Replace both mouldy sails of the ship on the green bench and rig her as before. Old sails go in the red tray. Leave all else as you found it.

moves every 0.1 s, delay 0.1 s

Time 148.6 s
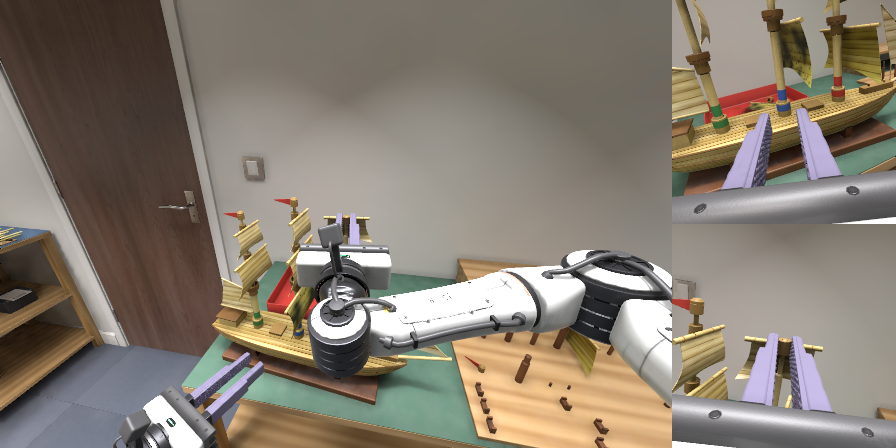C524 R502544368508493599600500492015e571542308 L455615345555509583583500444030e384598223

R500506500
R500506500
R500506500
R500506500
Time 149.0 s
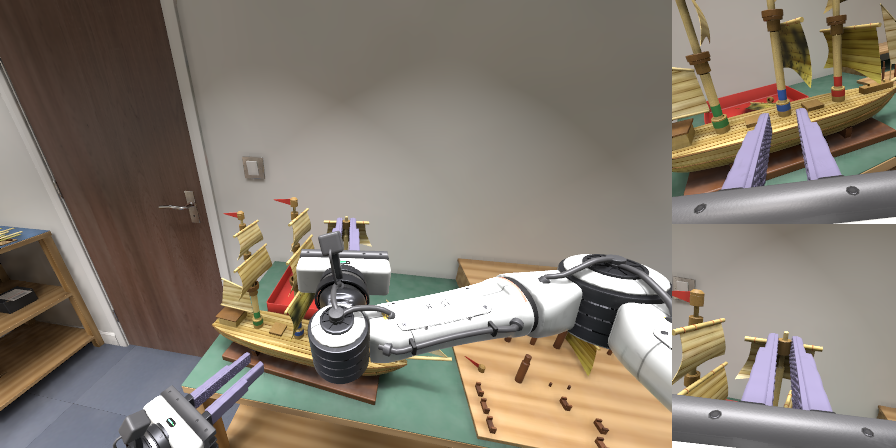C524 R502546368508492599600499492015e571543308 L455615345555509583583500444030e384598223

R500505500
R500505500
R500505500
R500505500
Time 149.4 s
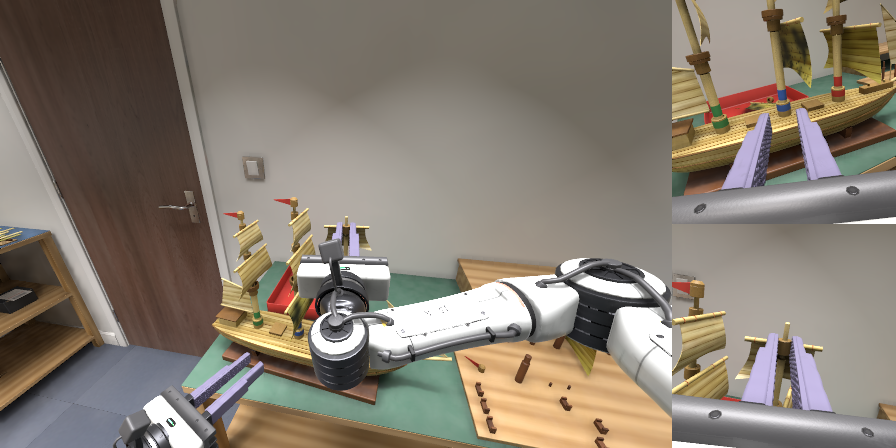C524 R502549368508492599600500492015e571545308 L455615345555509583583500444030e384598223

R500504500
hold
hold
R500500500500500500510
R500500500500500500509
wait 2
